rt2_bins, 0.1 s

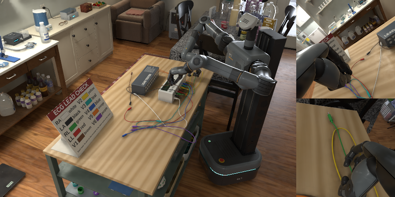R 285 -330 22, 27 -13 -95, -95 -21 -24, 11, tips 17 27 107, 26 66 109, 6 44 74, -13 40 67. L 615 139 292, 16 -11 -98, -84 51 -19, 0, tips 16 -41 122, 24 -52 125, 6 -51 125, -13 -51 121. Base. Camera 1094 1442 1129, -20 -80 -57, -97 24 0

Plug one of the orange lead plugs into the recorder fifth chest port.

0 128 127 126 128 128 128 226 128 128 128 128 128 128 128 128 128 128 128 128 128 128 128 128 128 128 255 128 128 128 128 128 128 128 128 128 128 128 128 128 128 128
